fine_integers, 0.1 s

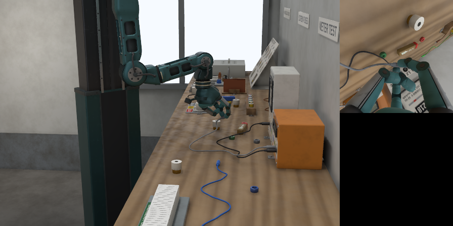R 178 347 938, 6 63 -78, 0 78 63, 19, tips 0 30 106, 10 6 149, -11 6 149. Base. Camera 1477 -752 1398, -81 53 -25, 55 83 -2
17783,34679,93756,325,29115,10250,1943,0,2967,10597,1037,599,14943,-1074,620,14940,0,0,0

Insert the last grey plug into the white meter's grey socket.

19848,36493,94085,2658,28637,10162,1614,0,2974,10669,-858,-499,13545,821,-477,13543,26,0,3
